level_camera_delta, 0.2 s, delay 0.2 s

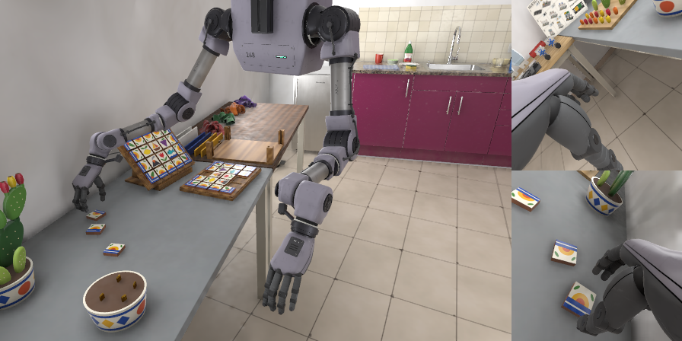R -596 620 1106, 0 100 0, -41 0 -91, 66, tips 15 6 124, 24 87 125, 5 87 125, -11 40 66, -27 38 60. L 55 593 638, 0 100 0, 59 0 81, 96, tips 15 12 123, 26 -105 124, 5 -106 125, -16 -106 122, -40 -102 103. Base. Camera 676, -1 41 91, 100 2 0

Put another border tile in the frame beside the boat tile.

R500522499501500501495t500503500i500497500m500498500r500500500l500500500 L500500500
